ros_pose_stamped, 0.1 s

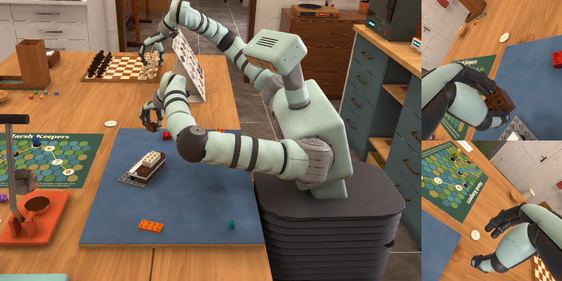R 593 -268 309, -1 0 -100, 99 -17 -1, 39, tips 13 13 105, 21 65 105, 5 65 105. L 584 -106 140, 2 -1 -100, -81 58 -2, 26, tips 13 -19 104, 21 -58 105, 6 -58 105. Base. Camera 442 1098 775, -4 -87 -50, -100 3 3
right_pose: {position: {x: 0.5931, y: -0.2681, z: 0.3093}, orientation: {x: -0.765, y: -0.644, z: 0.003, w: 0.001}}
right_gripper: {position: 0.0392}
right_thumb: {thumb_x: 0.0130, thumb_y: 0.0132, thumb_z: 0.1046}
right_index: {index_x: 0.0206, index_y: 0.0651, index_z: 0.1051}
right_middle: {middle_x: 0.0051, middle_y: 0.0651, middle_z: 0.1055}
left_pose: {position: {x: 0.5839, y: -0.1063, z: 0.1401}, orientation: {x: -0.458, y: 0.889, z: -0.007, w: 0.006}}
left_gripper: {position: 0.0261}
left_thumb: {thumb_x: 0.0128, thumb_y: -0.0193, thumb_z: 0.1042}
left_index: {index_x: 0.0207, index_y: -0.0578, index_z: 0.1052}
left_middle: {middle_x: 0.0056, middle_y: -0.0582, middle_z: 0.1050}
base: {forward: 0.0000, left: 0.0000, turn_left: 0.000}

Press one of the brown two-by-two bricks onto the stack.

right_pose: {position: {x: 0.5925, y: -0.2682, z: 0.3093}, orientation: {x: -0.765, y: -0.644, z: 0.003, w: 0.001}}
right_gripper: {position: 0.0391}
right_thumb: {thumb_x: 0.0129, thumb_y: 0.0125, thumb_z: 0.1046}
right_index: {index_x: 0.0205, index_y: 0.0655, index_z: 0.1051}
left_pose: {position: {x: 0.5679, y: -0.0614, z: 0.1291}, orientation: {x: -0.520, y: 0.854, z: -0.002, w: 0.002}}
left_gripper: {position: 0.0113}
left_thumb: {thumb_x: 0.0148, thumb_y: -0.0390, thumb_z: 0.0983}
left_index: {index_x: 0.0192, index_y: -0.0470, index_z: 0.1023}
left_middle: {middle_x: 0.0050, middle_y: -0.0483, middle_z: 0.1017}
